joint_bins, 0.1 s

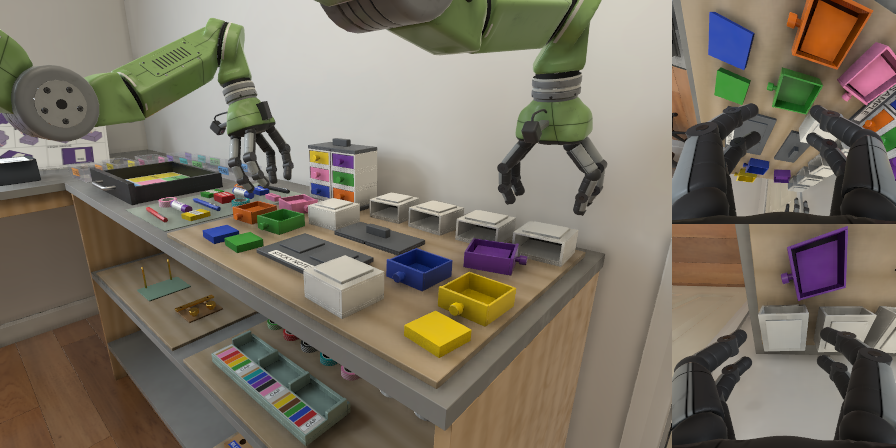R joints 7 41 23 30 32 -100 -69, 710 -265 109, 19 0 -98, -5 100 -1, 82, tips 18 -49 146, 18 49 147, -18 49 147, -18 -49 147. L joints 6 -11 49 76 145 139 -34, 498 167 112, 10 -28 -95, 94 33 0, 57, tips 18 37 147, 18 -37 147, -18 -36 146, -18 36 146. Torso joints 733. Base. Camera 56 -479 275, 66 69 -32, 72 -70 -2

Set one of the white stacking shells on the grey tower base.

128 128 128 128 128 128 128 166 128 128 128 128 128 128 128 128 128 128 128 128 129 123 132 128 130 133 112 117 128 128 128 128 128 128 128 128 128 128 128 128 128 128 128 128
